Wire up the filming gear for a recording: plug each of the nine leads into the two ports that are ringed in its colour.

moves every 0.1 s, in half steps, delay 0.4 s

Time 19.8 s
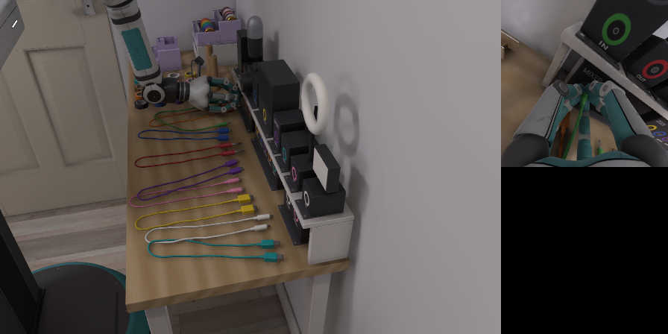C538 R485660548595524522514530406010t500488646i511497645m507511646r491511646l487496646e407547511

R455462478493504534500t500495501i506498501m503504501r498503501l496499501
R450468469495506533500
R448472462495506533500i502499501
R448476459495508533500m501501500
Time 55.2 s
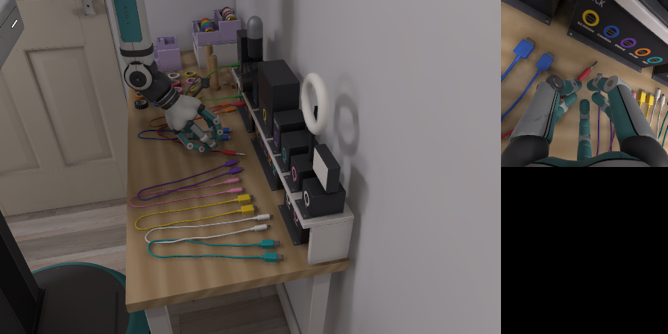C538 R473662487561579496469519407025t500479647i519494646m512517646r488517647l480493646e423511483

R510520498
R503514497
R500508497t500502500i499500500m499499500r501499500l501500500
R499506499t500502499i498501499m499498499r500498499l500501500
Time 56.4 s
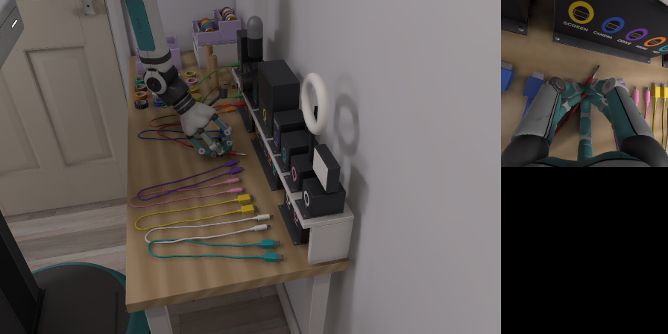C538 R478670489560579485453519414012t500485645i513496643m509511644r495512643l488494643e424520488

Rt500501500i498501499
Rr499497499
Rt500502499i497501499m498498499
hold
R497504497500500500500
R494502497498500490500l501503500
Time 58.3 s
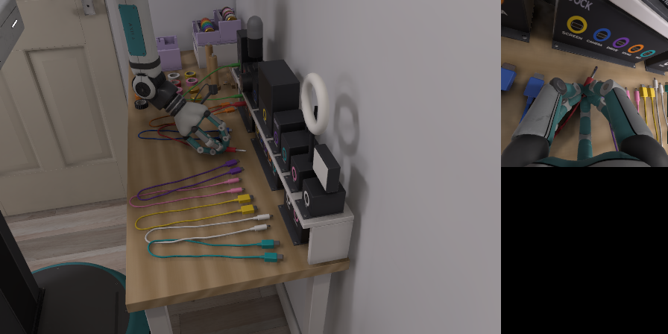C538 R478665489572567482457523413009t500487644i510496644m507510644r494511645l488494644e422522492

hold
hold
hold
hold
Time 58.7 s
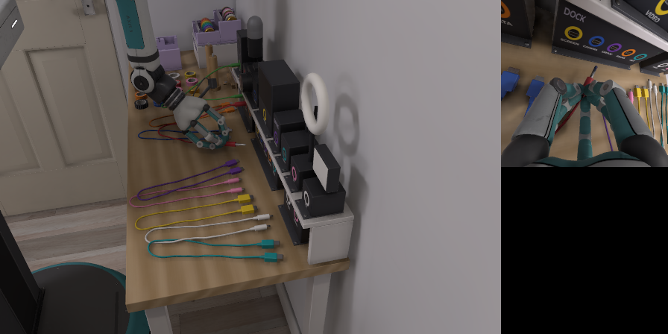C538 R478662489572567482457523413009t500487644i510496644m507509644r494511645l488494644e421519492

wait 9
R496482499500488500500
R492466503499476501500
R489464506500474503500
R489470509501476501500
R491472510501478501500
R492472512500478503500
R491474519499478501500
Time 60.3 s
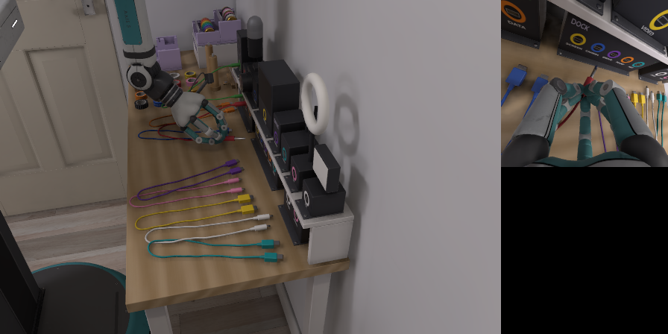C538 R476657491573568492469522408009t500487644i510496644m507509644r494511645l488494644e421513489

R489478527500478500500
R487478532501476501500
R488478535500476503500
R486480552500474503500
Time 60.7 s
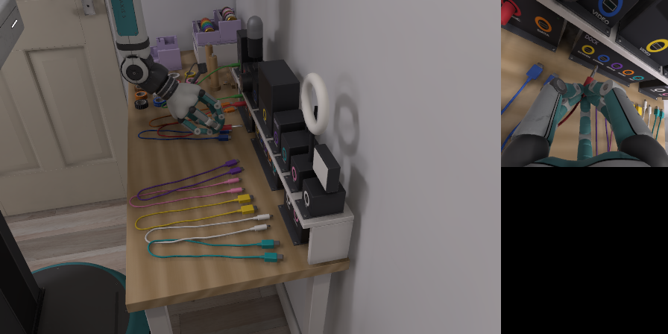C538 R475651495573569504485522404009t500487644i510496644m507509644r494511645l488494644e420507486

R481484572499472504500
R482484583499476504500
R480486585499484504500
R480482582
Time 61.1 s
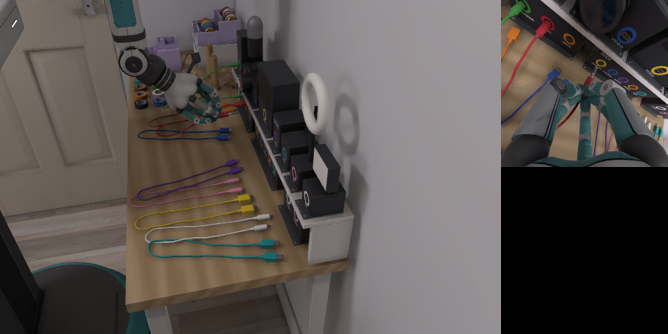C538 R472647504569570518503522402009t500487644i510496644m507509644r494511645l488494644e417502486

R481474577500500503500
R489458560500506506500
R501446538500512506500
R519450517500516503500
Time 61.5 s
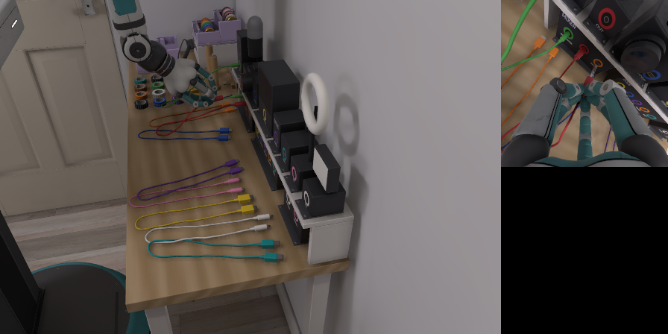C538 R468644523565572525514520403009t500487644i510496644m507509644r494511645l488494644e410500493

R533464508500518500500
R534482504500514500500
R527496503
R516500501500502500500
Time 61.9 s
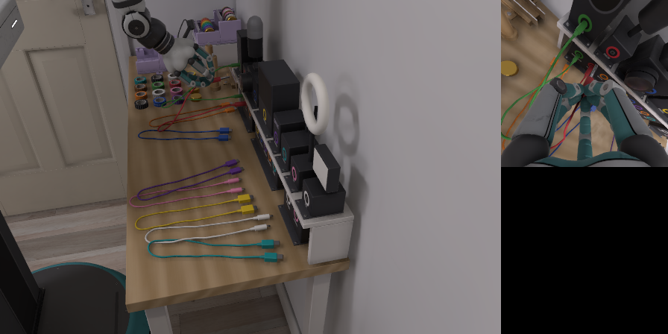C538 R468635533564574520506521402009t500487644i510496644m507509644r494511645l488494644e403493495

hold
hold
hold
hold
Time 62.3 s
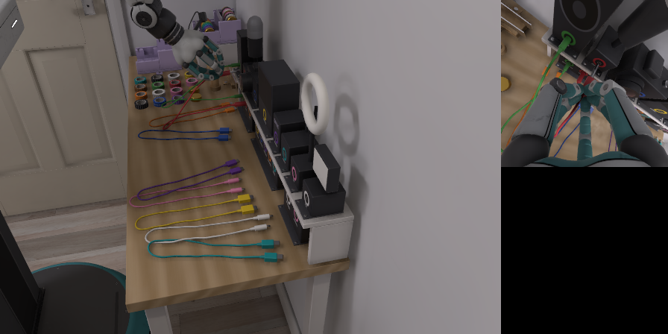C538 R474633534565574515499521402009t500487644i510496644m507509644r494511645l488494644e404493494

R500498497
hold
hold
hold
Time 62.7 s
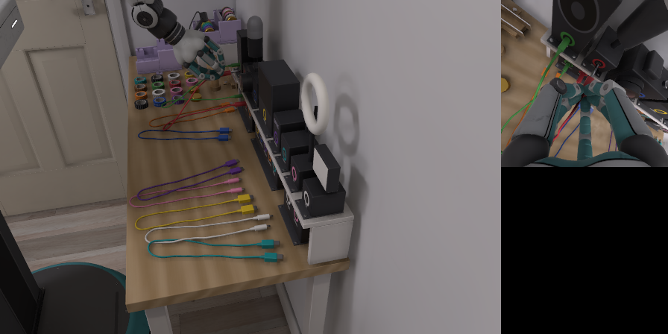C538 R474633534565574515499521402009t500487644i510496644m507509644r494511645l488494644e404493495

hold
hold
hold
hold
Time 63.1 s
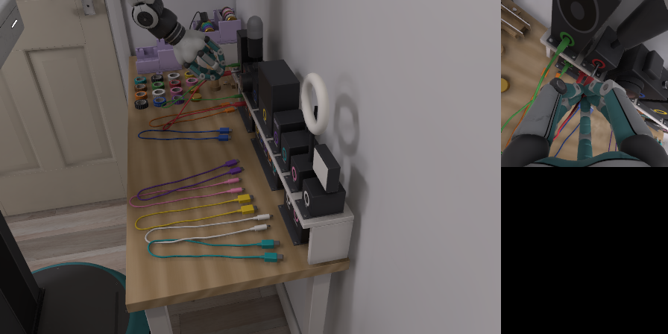C538 R474633534565574515499521402009t500487644i510496644m507509644r494511645l488494644e404493494

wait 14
R506500497498502509500
R511500497497504516500
R510500498498502511500
R507500498
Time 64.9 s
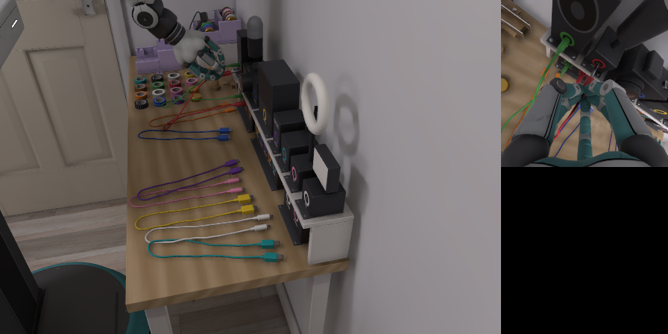C538 R474633534565574515499521402009t500487644i510496644m507509644r494511645l488494644e404493494

R503500497
R503500497
hold
R503500497
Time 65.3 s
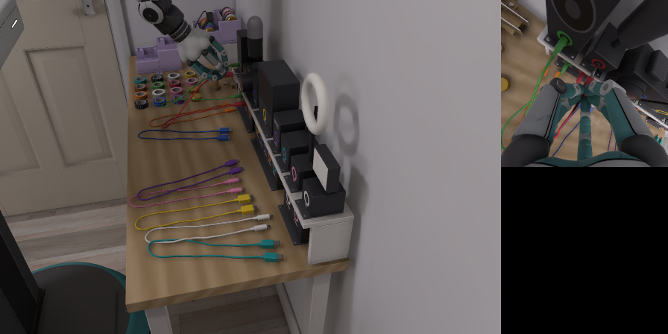C538 R476634534560579513497518402009t500487644i510496644m507509644r494511645l488494644e405494493

R504500498
R504498498
R503498497501502496500
R501498499502500489500
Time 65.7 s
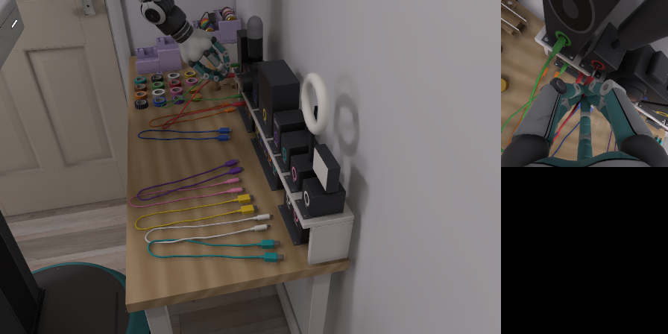C538 R477634534560579513497518402009t500487644i510496644m507509644r494511645l488494644e406494493

R503498500505500483500
R507498501506500478500
R510500501506500476500
R513500501507500474500
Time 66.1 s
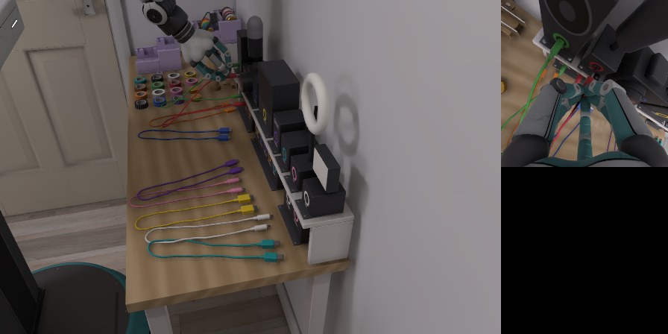C538 R479634534562578513496519402009t500487644i510496644m507509644r494511645l488494644e406495494

R517498502506500473500t500502500i499501499m499498499r502496498l503503499
R516500503504500474500
R511498502505500483500
Ri498501499m499498499r503494497l505503498
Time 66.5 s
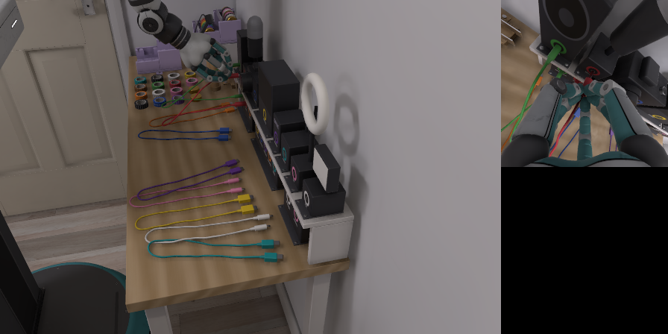C538 R480634535573566516500523403009t500487644i510496643m507509644r493511645l487494644e406500497

Rt500502499i497501499m498497498r503493496l506503497
hold
Rr503493497
hold
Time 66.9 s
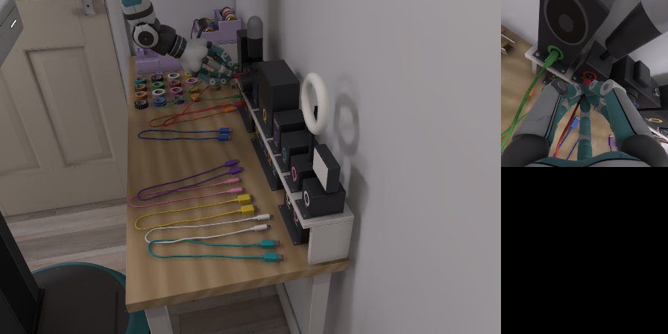C538 R482634535581555518503526403010t500488645i510496643m507509644r493512645l486494645e407504499

Rt500499500i501500500m501501500r501497499l502502499
hold
hold
Rt500502499i498501499m498497499r503494497l505503498
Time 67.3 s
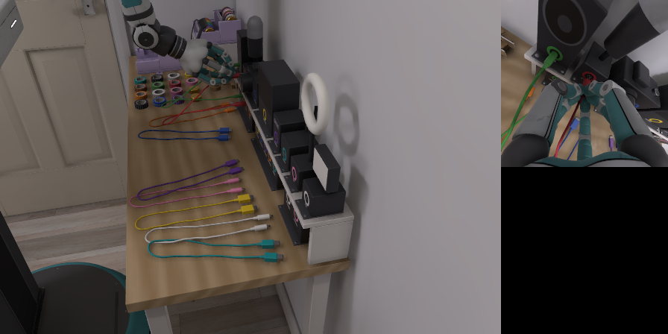C538 R482634535582555518503526403009t500488645i510496644m507510644r493512645l486494645e407504499

Rt500503499i496501498m497496498r504493497l506503497
hold
Rt500501500i500500501m500499500r502496498l503502499
Rt500499500i501500501m501500501r501497499l502502499
R508496500501500493500t500499500
R501496499503500484500t500498501i502499501m501502501r500499500l500502500
R497498497507500474500t500496501i505498501m503504501r498501500l498501500
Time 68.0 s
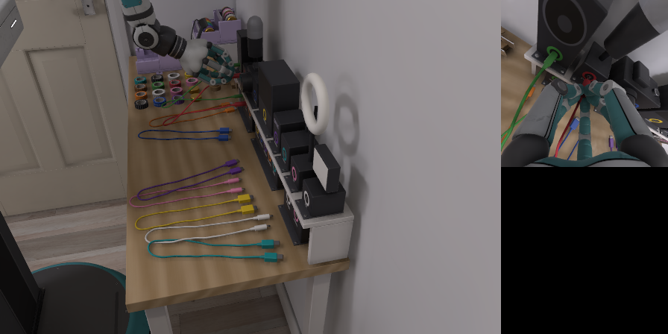C538 R482634535582555518503526403009t500488645i510497644m506509644r493512645l486494645e407504499

R497502497507500468500t500492501i509497502m506507502r495505501l494499501
R497508497507498466500t500496501i505499501m503504501r497502501l497500501
R498514496507498466500t500495501i506498501m503504501r496505501l494499502
R501514499506500470500t500499500i502500500m501501500r498502501l498500501
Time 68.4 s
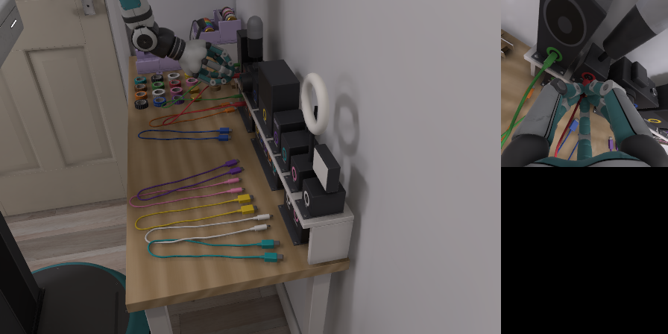C538 R481634535585549519506527404013t500486646i512496645m508511645r491513646l485494646e407508502

R506510500505500483500
R508504500t500503500i498501500m498498500r502498500l503501500
R508500497t500501499i498500499m499498499r502497498l503501498
R506498497t500509495i487504493m492489493r509488492l514505492
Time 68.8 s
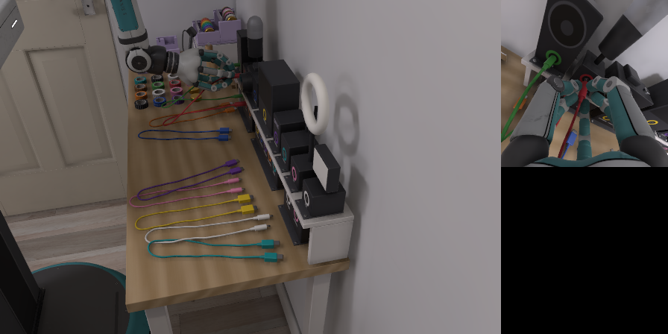C538 R482636535594526521513530405025t500479647i519494646m512516647r488517647l480493647e409522506

Rt500502500i499500500m499499500r501498500l502501500
R501498499t500501502i499500502m499499502r500500502l501500502
Rt500500503i506498503m503505503r496505503l494498503
R501498499t500503501
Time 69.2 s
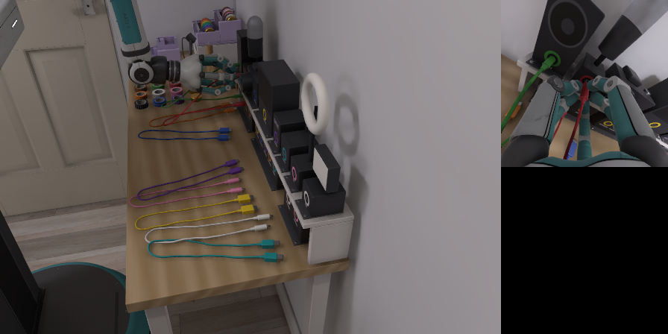C538 R483637535595521522515530406021t500481646i518494646m511515646r489515646l483494646e410524506

R501498499t500504499i499501499m499499499r501499499l501500499
R501498499t500514491i478507487m487481487r513482487l522507487
R504498498t500524481i464512471m477469470r523469471l537512470
R507498498t500529475i463512464m476467461r524467463l538513463
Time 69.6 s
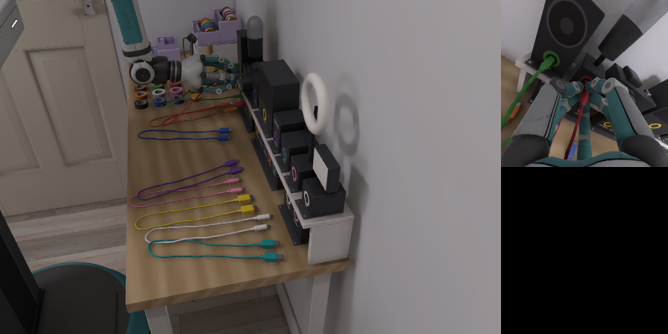C538 R484637536595521522515530406017t500484647i516495646m509513646r490514646l484495646e410524506

R510498501i465512467m477468463l537512464
R513498501t500527477l536512465
R517498502
R520498505i466511468
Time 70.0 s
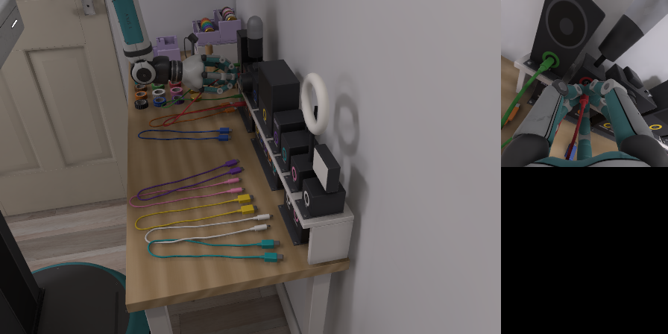C538 R485637536595521522515530406008t500489644i511496643m507510644r492510644l489496643e410525506

R523498504
R526498504i465511466l537512464
hold
hold
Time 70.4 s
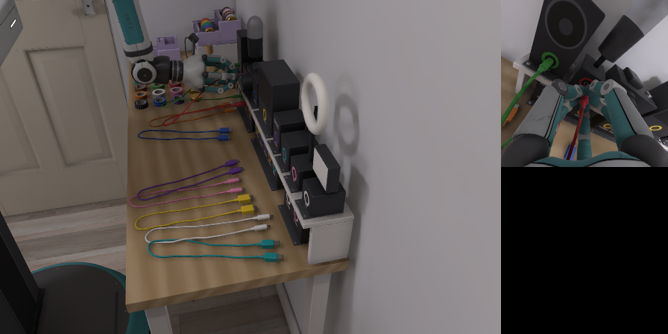C538 R485637536595521522515530406007t500490643i510497642m507510644r492510643l489496643e411525506

hold
hold
hold
R504498498t500525480i467510470m479470467r522471468l534512468
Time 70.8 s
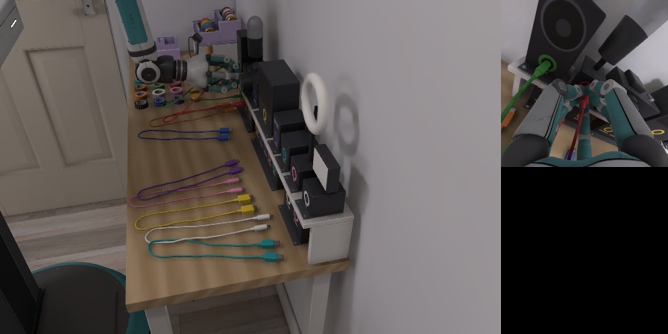C538 R488637537595521522515530406007t500490643i510497642m507510644r492510643l489496643e411525505

R500498497t500512492i483505489m489484488r511485488l518506488
R497498497t500499500i499500500m500499500r500499500l501500500
Ri500501500m499500500r500499500l501500500
R493496496499500504500i500501499m500500499r500500499l500500499
R488494495498500509500t500501499i500501499m500500499r500500499
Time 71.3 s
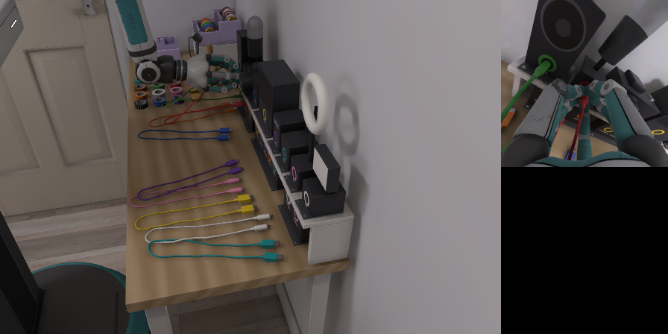C538 R488637537595521522515530406007t500489644i510497642m507510644r492510643l489496643e411525505

R478486494498500514500t500500499i500500499m500501499r500501499l500500499
R467476492495500520500i500500499m500500499r501500499l501501499
R461464489494500527500t500499499i501499499m501501499r500500498l500501498
R457464485493500532500t500499500m501501500
